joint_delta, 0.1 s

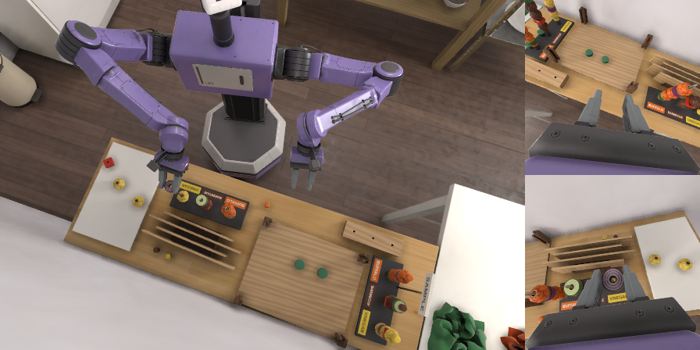R joints 152 25 46 119 -70 -71 -65, 525 -123 224, 65 -15 -75, -22 -98 0, 37. L joints 152 85 53 135 52 92 23, 473 301 249, 67 0 -74, 0 -100 0, 39. Torso joints 700. Base. Camera 701 207 1303, -23 -3 -97, -12 99 0

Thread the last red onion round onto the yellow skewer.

R489489502491485509507498 L501499501501500501501500 B500500500
